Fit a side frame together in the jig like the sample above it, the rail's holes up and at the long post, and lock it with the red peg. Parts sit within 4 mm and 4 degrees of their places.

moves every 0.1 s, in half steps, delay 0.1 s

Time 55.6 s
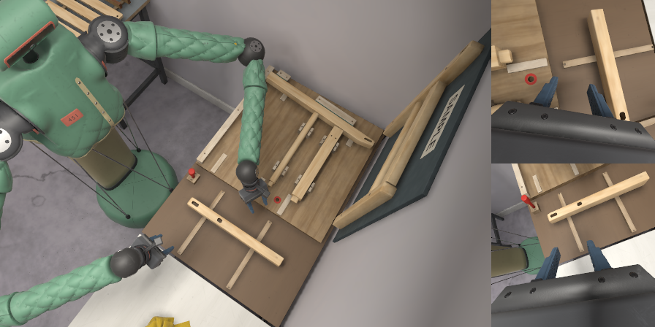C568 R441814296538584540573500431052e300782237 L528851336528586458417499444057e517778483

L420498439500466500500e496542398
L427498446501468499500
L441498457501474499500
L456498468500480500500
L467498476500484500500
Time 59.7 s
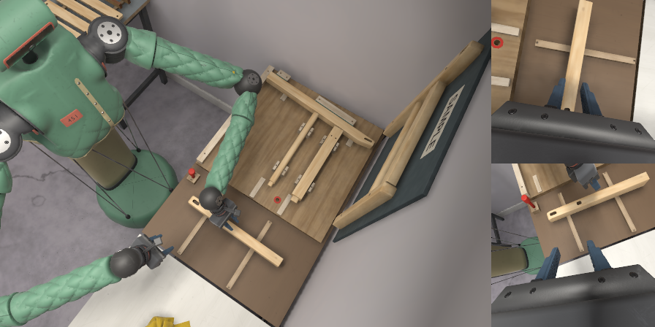C568 R441814296538584540573500431052e300782237 L503849319540587471439502421030e514790456

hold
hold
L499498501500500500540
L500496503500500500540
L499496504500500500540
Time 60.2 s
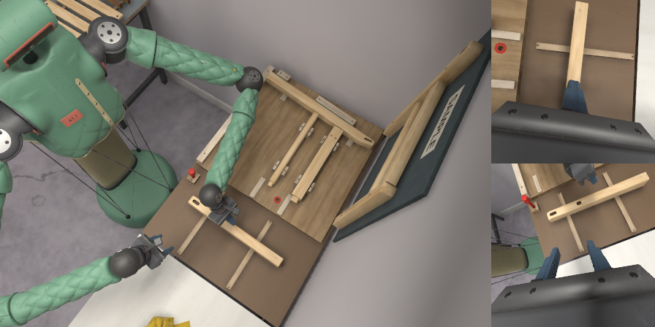C568 R441814295538584540573500431052e300782237 L502848320539587470436503424000e515787457

L499498504500500500540
L500498503500500500540
L500498503500500500520
hold
L501520499497494500500
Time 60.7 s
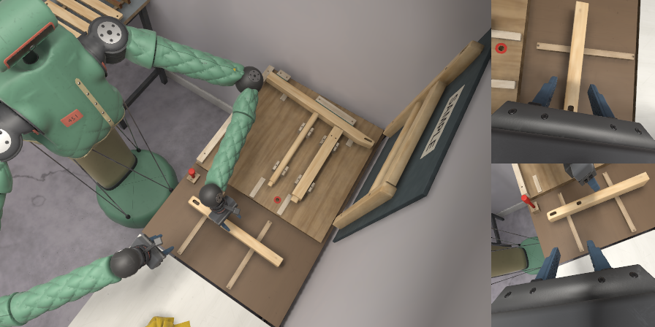C568 R441814296538584540573500431052e300782237 L503848320539587470436503424059e515787458

L507554490496486501500
L507578487494486503500
L503582491496492501500e480544480
L501570501e484532485
L500556503e486528489
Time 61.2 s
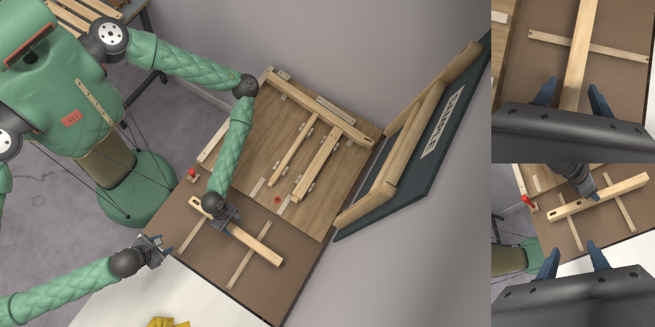C568 R441814295538584540573500431052e300782237 L504866318541587471442500418059e511797455

L499548504e486526489
L497546503500500500460e487524487
L499532501500500500460e491516486
L499514501500500500460
L501502504500500500461
